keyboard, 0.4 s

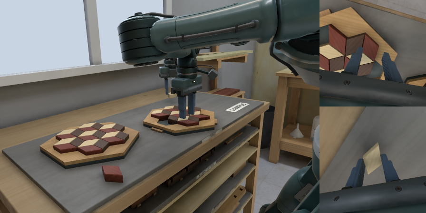R 52 249 1109, 1 100 0, 98 -1 18, 35. L 85 240 742, 1 100 0, -65 1 -76, 41. Base. Camera 314, -1 28 96, 100 2 0

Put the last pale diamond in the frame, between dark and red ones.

R> a9 r30 s65 e5 x35 L> a41 r22 s57 q7 z10
